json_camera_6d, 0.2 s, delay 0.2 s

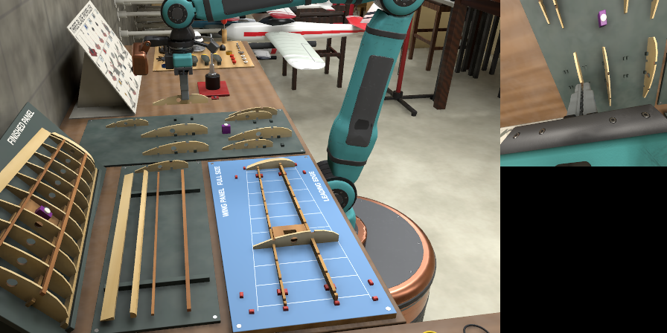R -178 -196 1277, 0 87 49, 15 49 -86, 2. Camera 538, 0 -87 -49
{"arm": {"position": [-0.178, -0.196, 1.277], "rotation": [0.989, -0.071, 0.130, 0.148, 0.488, -0.860], "gripper": 0.002}}

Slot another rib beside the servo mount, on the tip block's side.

{"arm": {"position": [-0.126, -0.150, 1.194], "rotation": [0.989, -0.070, 0.130, 0.148, 0.480, -0.865], "gripper": 0.000}}
